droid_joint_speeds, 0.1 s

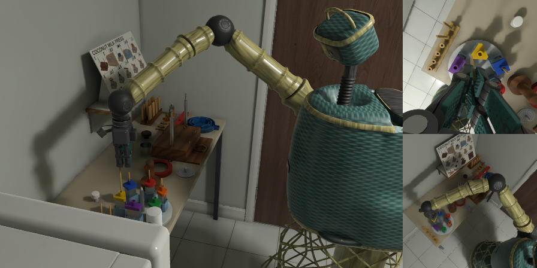R joints 130 6 45 84 139 63 44, 798 72 267, 1 2 -100, 8 -100 -2, 5. Torso joints 582. Camera 427 1236 1005, 7 -89 -46, -100 -9 2

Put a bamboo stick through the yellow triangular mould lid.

[-0.03, 0.04, -0.05, 0.01, -0.05, -0.04, -0.02, 1.00, 0.001]
